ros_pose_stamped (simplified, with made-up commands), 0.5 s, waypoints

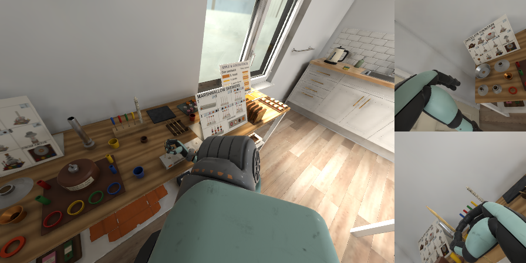R 283 -413 135, 74 64 20, 63 -76 11, 0, tips 15 32 90, 17 43 91, 5 37 56. L 414 146 519, 0 0 -100, -100 0 0, 81, tips 13 10 103, 18 -89 104, 3 -90 105. Base. Head -73 42. Camera 68 -80 618, 15 -71 -69, -95 -30 10
right_pose: {position: {x: 0.2833, y: -0.4127, z: 0.1347}, orientation: {x: -0.579, y: -0.256, z: -0.740, w: 0.228}}
right_gripper: {position: 0.0000}
right_thumb: {thumb_x: 0.0148, thumb_y: 0.0323, thumb_z: 0.0899}
right_index: {index_x: 0.0165, index_y: 0.0431, index_z: 0.0913}
right_middle: {middle_x: 0.0055, middle_y: 0.0367, middle_z: 0.0556}
left_pose: {position: {x: 0.4142, y: 0.1458, z: 0.5187}, orientation: {x: -0.708, y: 0.707, z: 0.000, w: 0.001}}
left_gripper: {position: 0.0806}
left_thumb: {thumb_x: 0.0127, thumb_y: 0.0103, thumb_z: 0.1033}
left_index: {index_x: 0.0178, index_y: -0.0891, index_z: 0.1043}
left_middle: {middle_x: 0.0035, middle_y: -0.0895, middle_z: 0.1052}
base: {forward: 0.0000, left: 0.0000, turn_left: 0.000}
head: {pan: -1.268, tilt: 0.737}

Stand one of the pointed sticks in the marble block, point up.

right_pose: {position: {x: 0.2838, y: -0.4163, z: 0.1336}, orientation: {x: -0.584, y: -0.255, z: -0.735, w: 0.232}}
right_thumb: {thumb_x: 0.0146, thumb_y: 0.0347, thumb_z: 0.0889}
right_index: {index_x: 0.0160, index_y: 0.0411, index_z: 0.0904}
right_middle: {middle_x: 0.0055, middle_y: 0.0367, middle_z: 0.0564}
left_pose: {position: {x: 0.4141, y: 0.1456, z: 0.5187}, orientation: {x: -0.708, y: 0.707, z: 0.000, w: 0.001}}
